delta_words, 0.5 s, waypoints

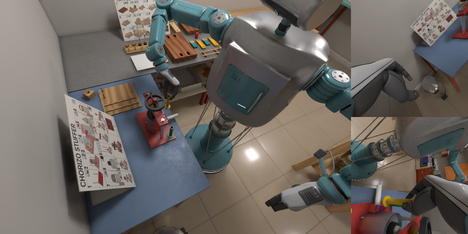R 30 645 547, -14 86 -48, 95 -1 -30, 1, tips 16 36 123, 16 59 125, 7 45 63. L 367 538 65, 0 100 -1, 94 0 34, 19, tips 15 -23 124, 16 -70 125, 6 -44 74. Base. Camera 840, 8 83 55, 99 -10 0

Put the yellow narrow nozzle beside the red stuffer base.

R left 60 down 48 away 44 tipleft 1 close 1t501516494i503483493 L right 0 close 1t500500500i500500500m499500500 B500500500
